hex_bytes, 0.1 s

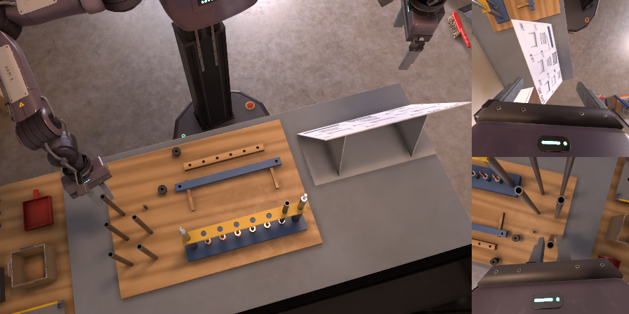R -396 1025 314, 19 94 -29, -84 0 -54, 23. L 355 741 589, 0 100 0, 6 0 100, 110. Base. Camera 1216, -3 92 39, 100 3 0

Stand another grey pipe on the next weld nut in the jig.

801805802800800800FEE800800800800800800000800800800
